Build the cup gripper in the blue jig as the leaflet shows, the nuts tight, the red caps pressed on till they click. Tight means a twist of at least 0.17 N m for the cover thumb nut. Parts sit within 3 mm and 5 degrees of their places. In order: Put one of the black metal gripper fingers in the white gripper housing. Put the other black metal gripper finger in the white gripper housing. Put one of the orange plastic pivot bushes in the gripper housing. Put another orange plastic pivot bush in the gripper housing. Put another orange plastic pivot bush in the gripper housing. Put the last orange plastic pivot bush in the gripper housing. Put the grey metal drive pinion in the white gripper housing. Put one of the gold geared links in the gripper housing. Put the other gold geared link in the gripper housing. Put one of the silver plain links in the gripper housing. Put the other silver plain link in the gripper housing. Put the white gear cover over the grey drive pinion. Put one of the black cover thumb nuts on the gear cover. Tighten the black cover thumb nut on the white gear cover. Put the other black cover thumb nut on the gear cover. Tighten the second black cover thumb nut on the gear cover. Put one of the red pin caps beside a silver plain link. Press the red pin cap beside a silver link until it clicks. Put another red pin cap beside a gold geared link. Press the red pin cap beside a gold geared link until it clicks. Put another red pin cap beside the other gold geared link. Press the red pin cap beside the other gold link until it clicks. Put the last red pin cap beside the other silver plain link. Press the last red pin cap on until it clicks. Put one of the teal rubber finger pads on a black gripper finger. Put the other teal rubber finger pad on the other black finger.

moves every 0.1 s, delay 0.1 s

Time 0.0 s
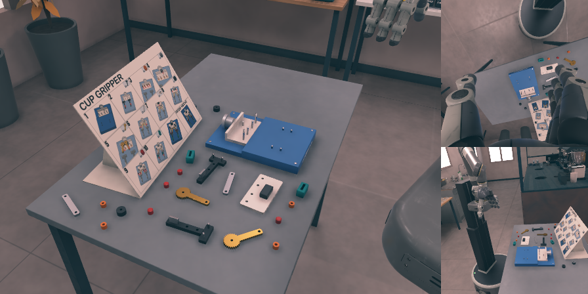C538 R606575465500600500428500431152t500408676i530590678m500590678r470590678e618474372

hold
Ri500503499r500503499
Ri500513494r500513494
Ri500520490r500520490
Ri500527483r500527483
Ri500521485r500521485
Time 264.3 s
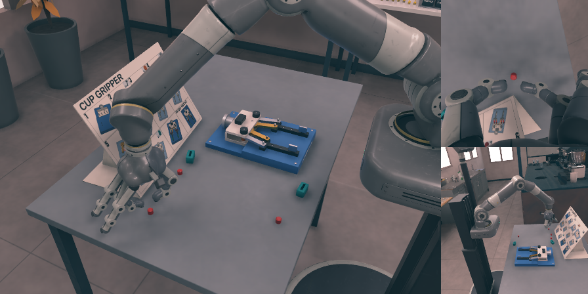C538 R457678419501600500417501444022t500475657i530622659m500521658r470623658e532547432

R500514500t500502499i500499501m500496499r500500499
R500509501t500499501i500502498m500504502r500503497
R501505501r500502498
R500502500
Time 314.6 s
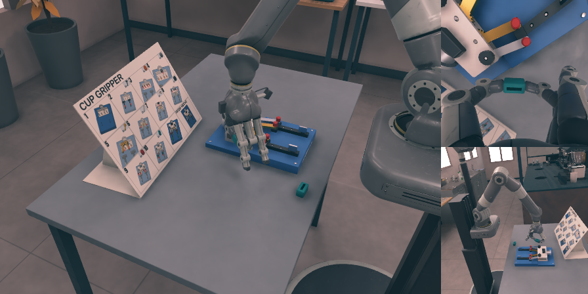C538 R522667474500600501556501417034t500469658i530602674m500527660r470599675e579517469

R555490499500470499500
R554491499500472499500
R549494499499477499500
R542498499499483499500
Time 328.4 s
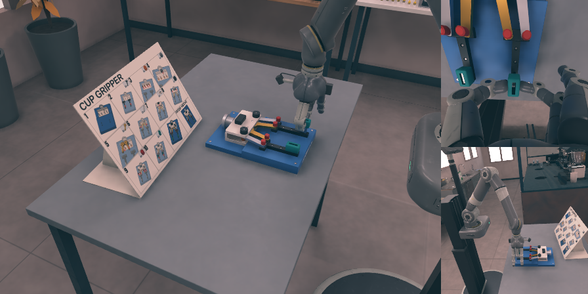C538 R568668498501600500542500591016t500477657i530595676m500518660r470606672e588518445

R501502500500501500500
hold
R500501500
R500503500
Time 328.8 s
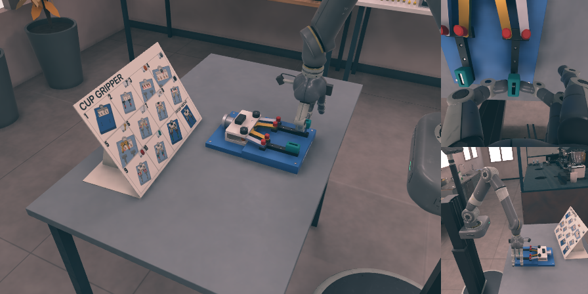C538 R568669498501600500543500590016t500477657i530595676m500518660r470606672e588518446

R500505500
R500507500
R500509500
R500509500
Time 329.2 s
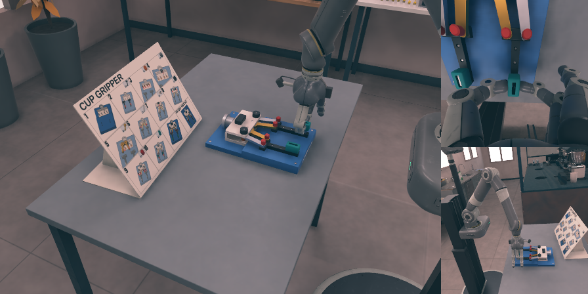C538 R568671498501600500543500590017t500477657i530595676m500518660r470606672e587519447

R500507500
hold
hold
hold
R500501500t500503499m500495498r500501499
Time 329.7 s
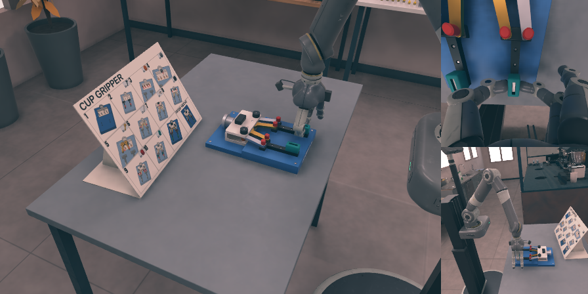C538 R568674498501600500543500590016t500477657i530595676m500518660r470606672e586521449

Rt500500499m500499500r500501500
R500501500t500498500m500501500r500501500
Rt500497500m500503500
Rt500496500m500504499
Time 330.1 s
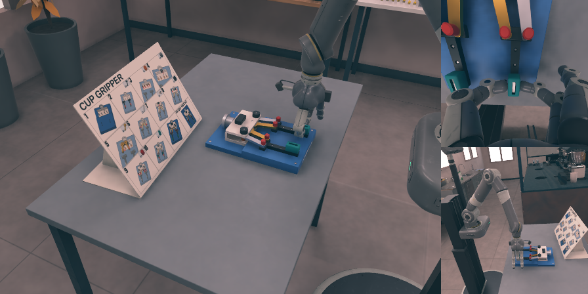C538 R568674498501600500543500590020t500476658i530595676m500519661r470606672e585521449

R500499500t500495500i500508496m500506499r500505497
R500495500t500497500i500517491m500505500r500512491
R500490500t500499500i500517490r500509493
R500485500i500516489r500509493
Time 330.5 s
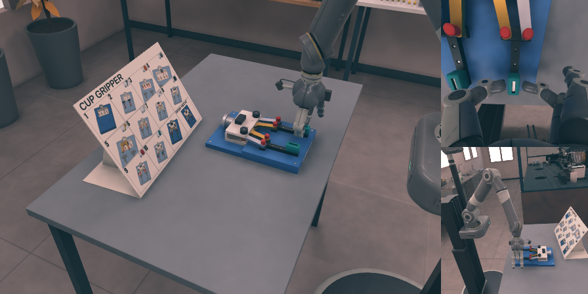C538 R568673498501600500543500590029t500472657i530606670m500525660r470612667e586521448

R498480500i500514490r500510492
R491479499
R483478498i500506495r500505495
R474474497i500502498r500502498
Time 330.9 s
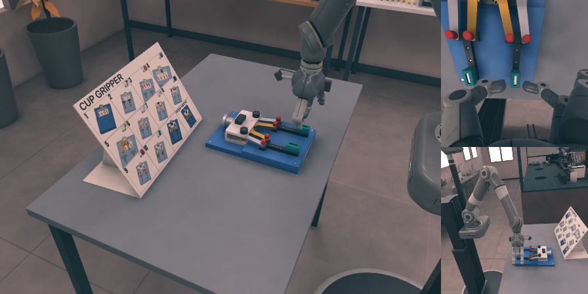C538 R565664498500600500543500590030t500472657i530623659m500525660r470623659e589517443

R467470496i500502498
R465470496i500504496
R467474496
R472481497
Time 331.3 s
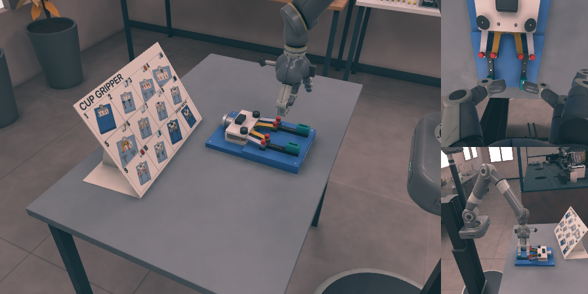C538 R551651496500600500543500590030t500472657i530622659m500525660r470624657e589514436

R478489497i500504496
R486498498i500503497
R493503499
R497503500
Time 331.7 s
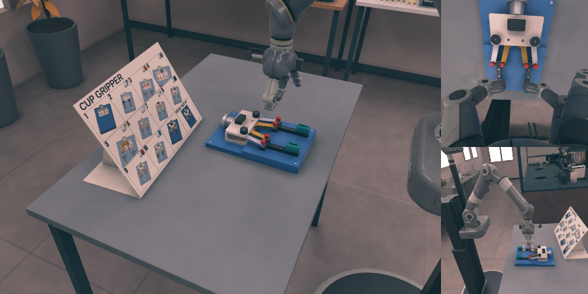C538 R543648494501600500543500590030t500472657i530622660m500525660r470624657e587515433

hold
hold
Ri500503497
hold
hold
Ri500503497
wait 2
Ri500503497
hold
Ri500503497
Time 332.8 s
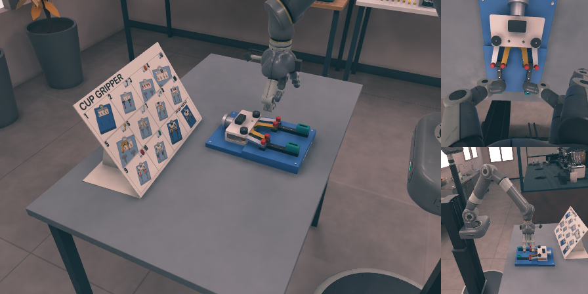C538 R542648494501600500543500590030t500472657i530618663m500525660r470624657e586515434

Ri500507494
hold
Ri500508493
Ri500503497
hold
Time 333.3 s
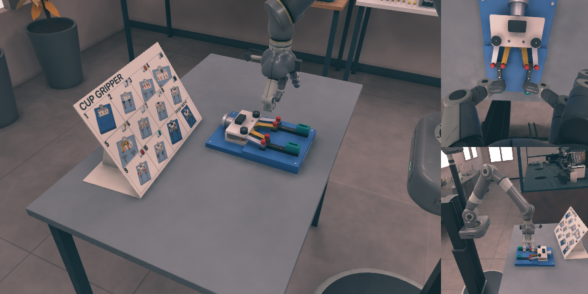C538 R542648494501600500543500590030t500472657i530624658m500525660r470624657e586515434

done
